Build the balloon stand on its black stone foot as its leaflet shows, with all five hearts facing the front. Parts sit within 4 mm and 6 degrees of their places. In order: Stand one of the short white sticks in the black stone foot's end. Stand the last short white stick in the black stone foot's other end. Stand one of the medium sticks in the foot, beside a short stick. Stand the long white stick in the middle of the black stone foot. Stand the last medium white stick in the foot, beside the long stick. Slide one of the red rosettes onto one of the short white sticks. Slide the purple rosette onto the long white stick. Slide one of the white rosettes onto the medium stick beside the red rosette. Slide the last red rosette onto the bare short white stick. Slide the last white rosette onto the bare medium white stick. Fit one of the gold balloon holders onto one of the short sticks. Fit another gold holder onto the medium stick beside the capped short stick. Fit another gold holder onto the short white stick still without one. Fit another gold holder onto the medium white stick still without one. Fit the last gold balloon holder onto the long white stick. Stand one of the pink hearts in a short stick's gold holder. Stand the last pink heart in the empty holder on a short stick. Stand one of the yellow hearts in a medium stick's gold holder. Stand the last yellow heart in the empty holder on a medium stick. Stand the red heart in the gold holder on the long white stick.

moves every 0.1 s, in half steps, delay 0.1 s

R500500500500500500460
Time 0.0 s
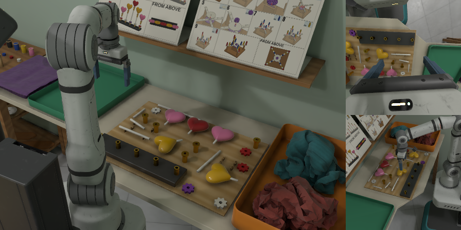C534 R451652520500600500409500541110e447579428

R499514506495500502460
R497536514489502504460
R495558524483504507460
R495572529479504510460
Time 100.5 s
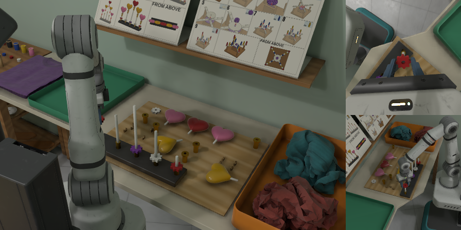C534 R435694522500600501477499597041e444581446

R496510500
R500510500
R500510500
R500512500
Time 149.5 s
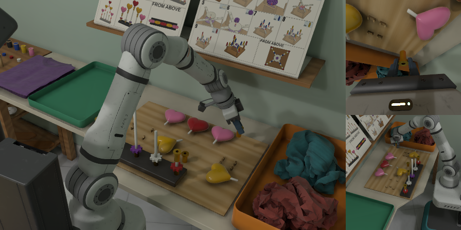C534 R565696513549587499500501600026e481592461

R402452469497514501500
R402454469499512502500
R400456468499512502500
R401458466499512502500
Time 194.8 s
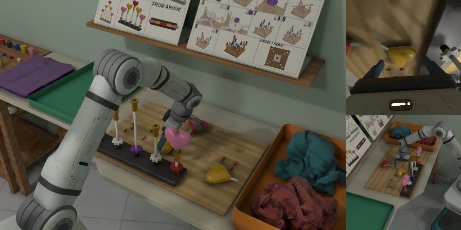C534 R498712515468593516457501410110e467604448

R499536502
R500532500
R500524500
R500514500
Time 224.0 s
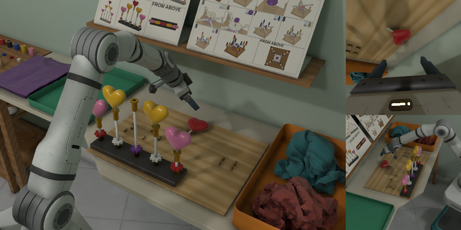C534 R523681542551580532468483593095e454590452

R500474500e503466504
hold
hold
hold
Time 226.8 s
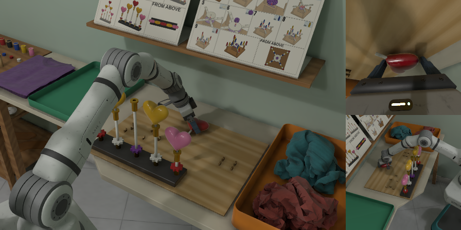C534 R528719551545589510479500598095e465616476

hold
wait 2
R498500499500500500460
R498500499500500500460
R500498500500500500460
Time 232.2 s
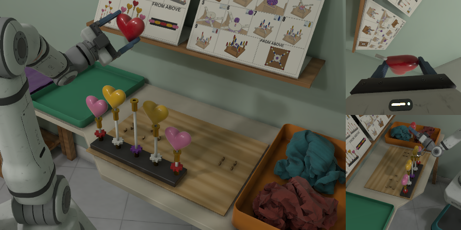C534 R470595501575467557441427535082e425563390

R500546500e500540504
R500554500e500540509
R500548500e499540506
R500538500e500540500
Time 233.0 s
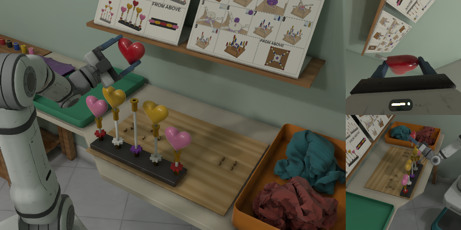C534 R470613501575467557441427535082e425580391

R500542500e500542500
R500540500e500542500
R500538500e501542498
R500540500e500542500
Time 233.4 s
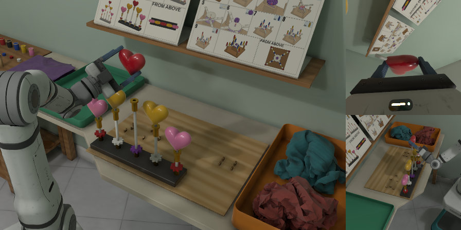C534 R470622501575467557441427535082e425589391

R500542500e500542500
R500540500e501542498
R501532498e501542494
R500522500e500536491
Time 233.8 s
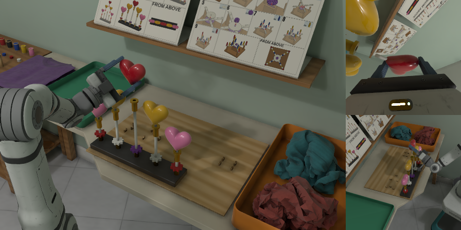C534 R470631501575467557441427535082e425598391

R500510500
hold
hold
hold
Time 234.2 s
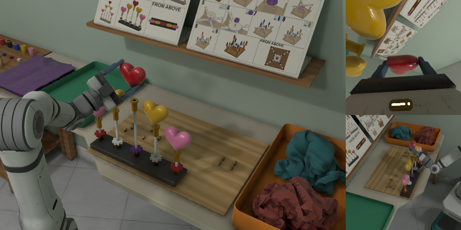C534 R470632501575467557441427535082e425602389

hold
R502510501497500501500
R501518503496500500500
R501514503
hold
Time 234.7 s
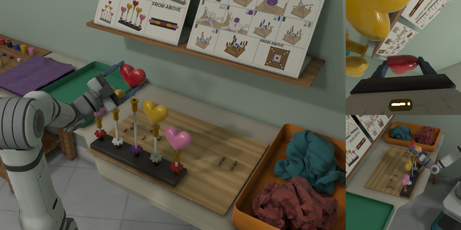C534 R470634502575468558441428536082e425602390

R501500498
hold
R500502500
R499506502497502501500
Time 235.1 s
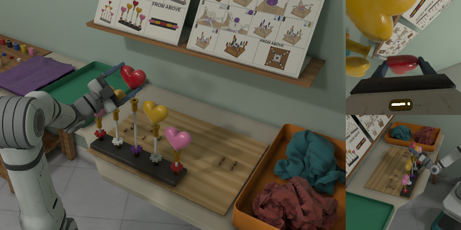C534 R471635502575468558441428537082e425602391

R499510502
R500510500499502502500
R500512500
R500512500
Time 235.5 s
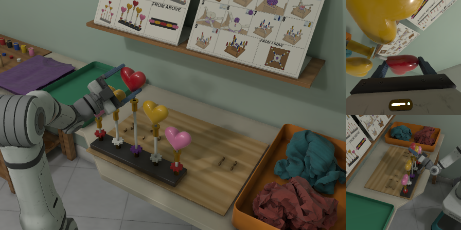C534 R470637502576469557442428538082e425602392

R500512500
R500510500
R500510500
R500512500
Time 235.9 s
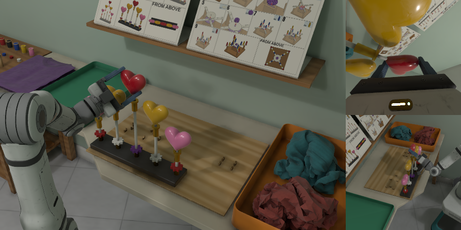C534 R470640502576469557442428538082e425602394

R500512500
R502516501
R500512500
R500510500
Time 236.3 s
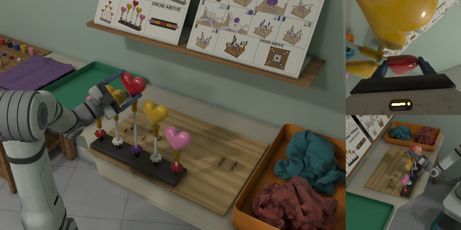C534 R470642502576469557442428538082e425602396

hold
hold
hold
R500500500500500500520
hold
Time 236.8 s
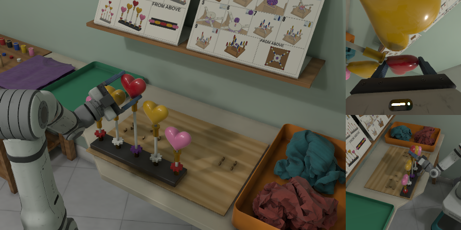C534 R470643502576469557442428538082e425602397

hold
hold
hold
hold
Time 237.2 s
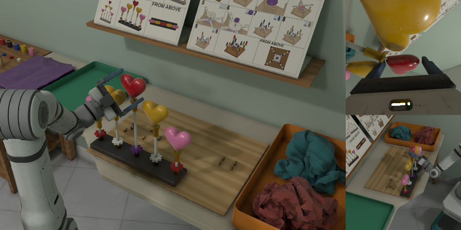C534 R470643502576469557442428538102e425602397

hold
hold
R484506487
R466508474
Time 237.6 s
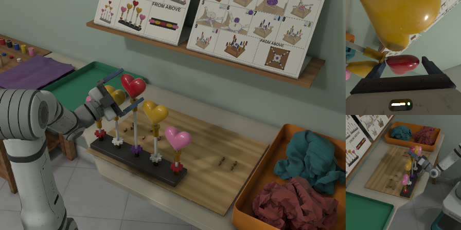C534 R470643502576469557442428538102e425602397

R454500463
R448490461
R446480460
R448476461
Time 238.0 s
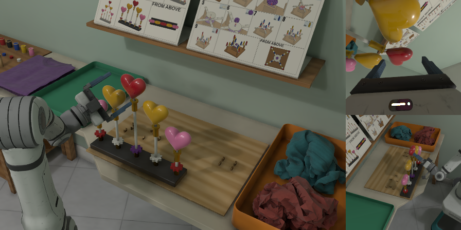C534 R460643494576469557442428538102e425602390

R455476464
R462480470
R477488484
hold
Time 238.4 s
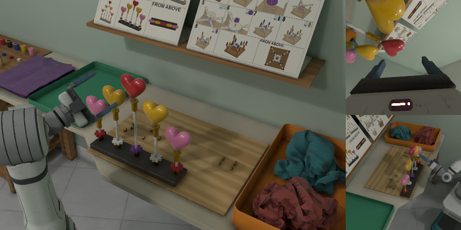C534 R451638487576469557442428538102e430603381

hold
hold
hold
hold
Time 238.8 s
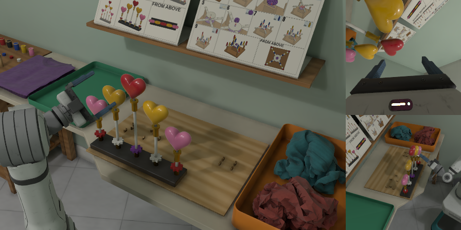C534 R450638487576469557442428538102e430603381

hold
hold
hold
hold
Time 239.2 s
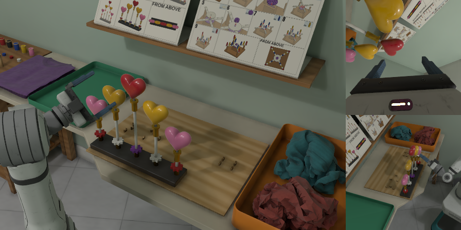C534 R450638487576469557442428538102e430603381

hold
hold
hold
hold
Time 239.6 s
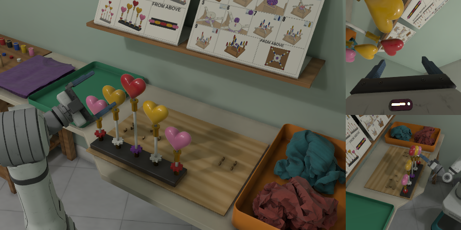C534 R450638487576469557442428538102e430603381

done
